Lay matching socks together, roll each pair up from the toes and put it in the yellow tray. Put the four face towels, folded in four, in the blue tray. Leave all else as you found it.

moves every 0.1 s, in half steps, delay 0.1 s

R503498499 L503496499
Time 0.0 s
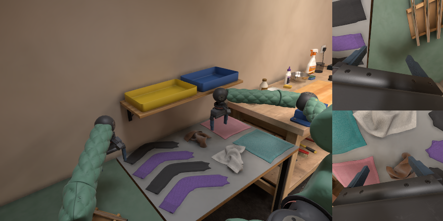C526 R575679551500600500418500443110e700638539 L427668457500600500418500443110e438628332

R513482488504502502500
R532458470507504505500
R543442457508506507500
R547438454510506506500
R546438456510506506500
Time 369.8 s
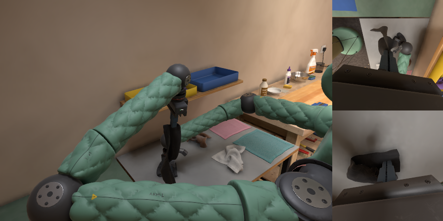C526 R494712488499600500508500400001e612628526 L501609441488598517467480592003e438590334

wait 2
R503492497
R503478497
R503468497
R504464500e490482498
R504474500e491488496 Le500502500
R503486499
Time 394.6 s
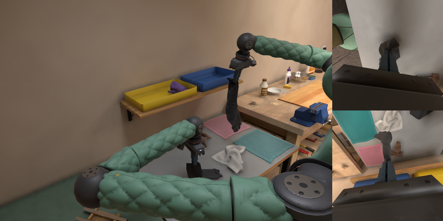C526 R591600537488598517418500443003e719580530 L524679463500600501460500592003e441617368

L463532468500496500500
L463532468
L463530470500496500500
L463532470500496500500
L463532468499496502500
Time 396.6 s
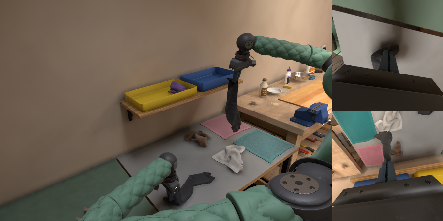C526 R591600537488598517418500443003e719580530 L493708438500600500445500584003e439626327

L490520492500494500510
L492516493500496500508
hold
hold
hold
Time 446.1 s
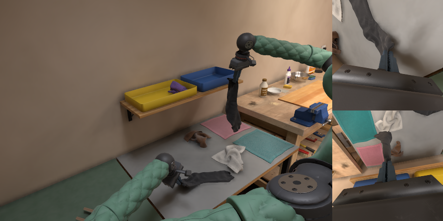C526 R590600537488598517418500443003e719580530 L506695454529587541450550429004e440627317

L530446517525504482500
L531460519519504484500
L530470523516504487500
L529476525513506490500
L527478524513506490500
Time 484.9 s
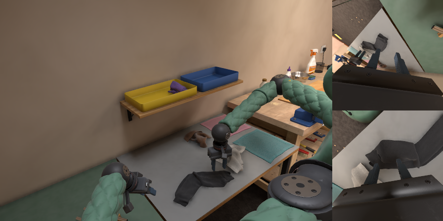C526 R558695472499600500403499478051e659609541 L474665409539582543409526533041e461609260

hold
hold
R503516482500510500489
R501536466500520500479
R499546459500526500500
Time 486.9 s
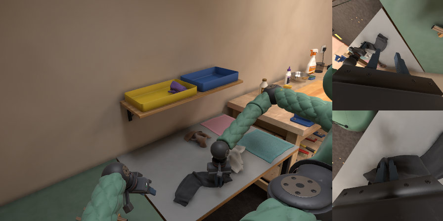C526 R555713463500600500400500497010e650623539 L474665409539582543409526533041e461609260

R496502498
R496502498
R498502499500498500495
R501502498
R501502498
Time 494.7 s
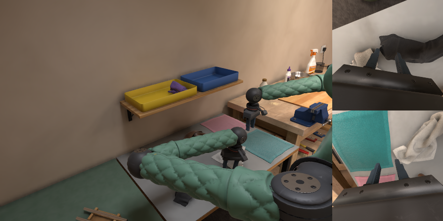C526 R619676536500600500423500436040e742601522 L573704477485599499401485495045e470638421

L499520497
L499518497
L501518498e507506505
L501518498500500500497
L496512498
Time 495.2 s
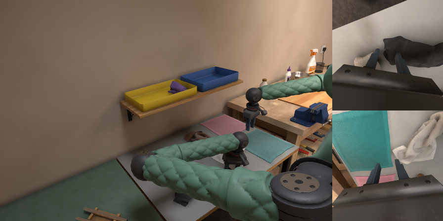C526 R618676536500600500423500436040e742601522 L575711478485599500401485495045e472641421

L495502496501500498492
L493500497
L493498497501500498496
L494498498
L494498498501500498494
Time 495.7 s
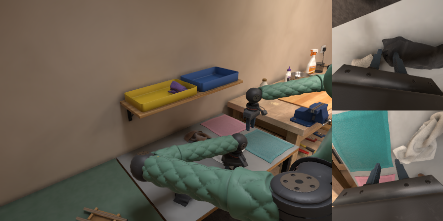C526 R618676536500600500423500436040e742601522 L573713478486599500401486495033e471642420

L494498498
L495498496501500498496
L495500496501500498500
L494500498500500496495
L494498498
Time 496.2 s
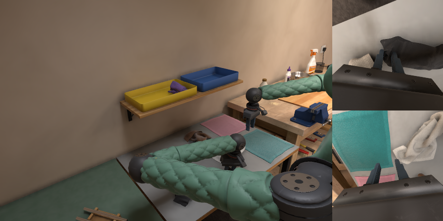C526 R618676536500600500423500436040e742601522 L572713478487599500401487495023e469642418

L493500497501500498495
L493500497501500498500
L494500498501500498497
L494500498501500498500
L494500498501500498495
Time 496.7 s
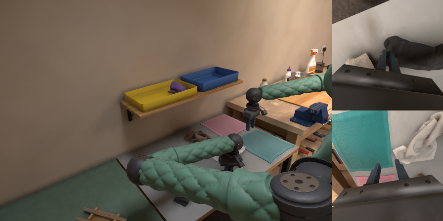C526 R618676536500600500423500436040e742601522 L571713478490599500401490495010e468642416

L494500498501500498495
hold
L497500497
hold
hold
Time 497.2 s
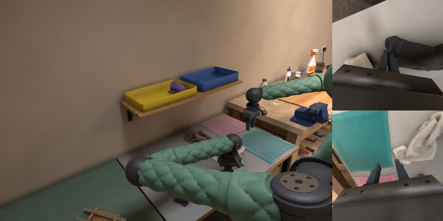C526 R618676536500600500423500436040e742601522 L570713477491600500401491495005e467643415

hold
hold
L496492498500500485500
L494482498501500470500
L491476496502500464500
L493474497502500464500
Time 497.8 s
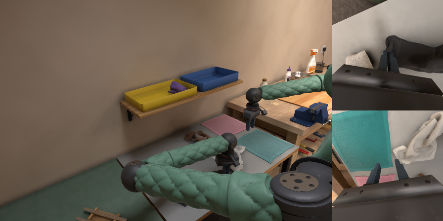C526 R618676536500600500423500436040e742601522 L569711477504600501400504495005e463644409

L493480497503500467500
L490486498503500471490
L490488498502500473500
L487486499502500475500
L488488497502500475500
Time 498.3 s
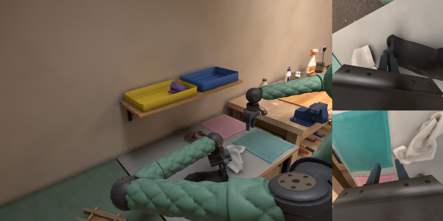C526 R619676536500600500423500436040e743601522 L567707477531595502405531496005e456649394

L486488497502500473500
L484494496501500470500e488524450
L482498497501500466500e490528446
L480500496502500464500
L478500495503500467500
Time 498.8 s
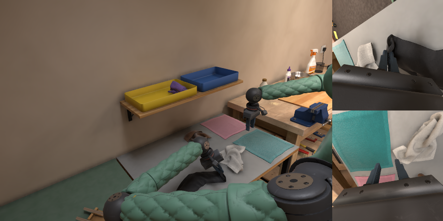C526 R618676536500600500423500436040e742601522 L562706477555584503417555496005e452655380

L483502495503500471500
L486506497501500477500
L488506497501500481500
L487506499501500481500
L488506497502500484500
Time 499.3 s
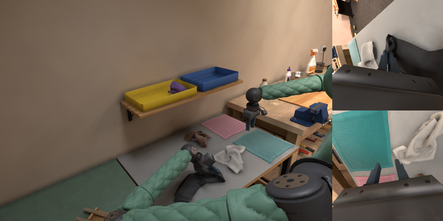C526 R618676536500600500423500436040e743601522 L558707477572569504431572497005e452663368

L489504495501500487500
L491502496499500491500
L492500499500500494500
L494500498502500496500
hold
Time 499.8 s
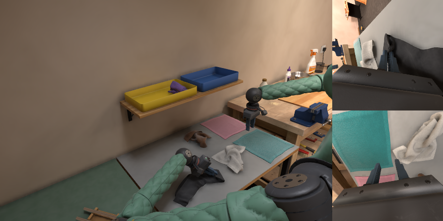C526 R618676536500600500423500436040e743601522 L555708477578562504438578497005e453667364

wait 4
L500498496
L498498495
hold
hold
hold
L503494499501500498510
L503492497
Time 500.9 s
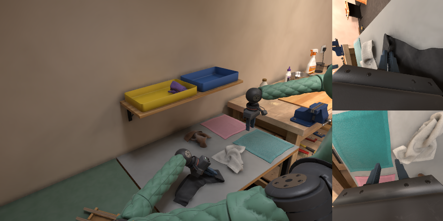C526 R618676536500600500423500436040e743601522 L555709476578562504438578497005e453667363

L503492497
L503492497500500500507
L505492498
L503492499
L492492499
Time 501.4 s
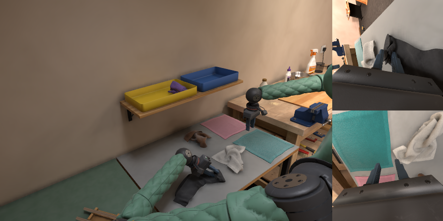C526 R618676536500600500423500436040e743601522 L556707476579562504439579497022e453667363

L480492496499500502500
L474492496498500504500
L472492495500500504503
L471492497
L476492497500500504506
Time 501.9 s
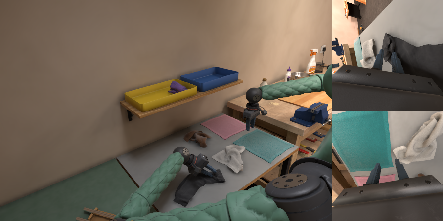C526 R618676536500600500423500436040e743601522 L551706476577563504437577497022e451665361

L490484498499500513500e491472516
L503474497499500523500
L512466498499500530500
L512466498499500530504
L510468497499500528500
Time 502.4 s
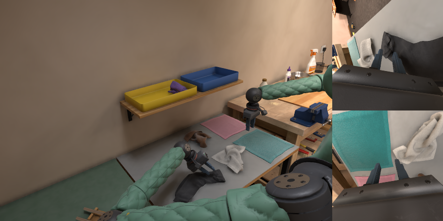C526 R618676536500600500423500436040e743601521 L549701476567574504426567497028e449656365

L510470497499500530500
L516480498498500532500
L526490500497500533504
L528498501497500533500
L529496499499500534500
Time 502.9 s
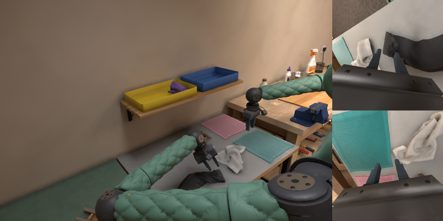C526 R618676536500600500423500436040e743601522 L554696476544590503410544496036e449646378

L529496499499500534500
L529496499499500534504
L529496499499500534500e531466584
L524496499498500532500
L516494498498500521500
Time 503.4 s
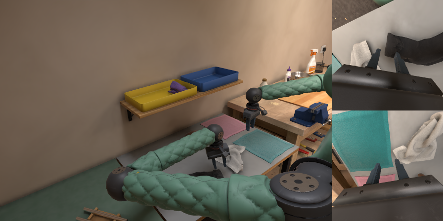C526 R618676536500600500423500436040e742601522 L561696477515599502401515495040e455638397

hold
L500498496
hold
hold
Le502474512
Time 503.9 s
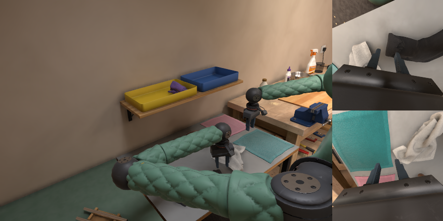C526 R618676536500600500423500436040e742601522 L563696477505600501400506495040e458635404

Le501448518
Le500438517
Le502444516
Le504442517
Le506440517
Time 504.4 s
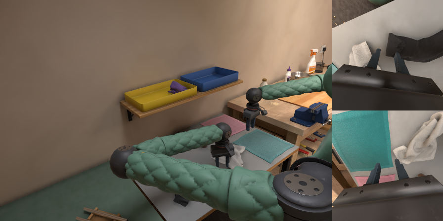C526 R619676536500600500423500436040e743601522 L563696477505600501400505495040e457623407

Le507450516
hold
hold
hold
L501514498499496513500
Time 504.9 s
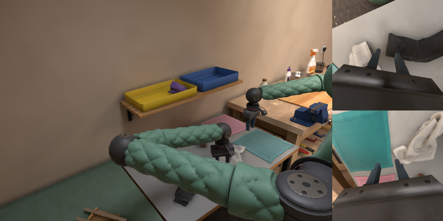C526 R618676536500600500423500436040e742601522 L563696477506600501400506495040e458612409

L502532501498494525497
L504538502498494532500
L502536501499494530500
L501530498499496519500
L500526496e516510519
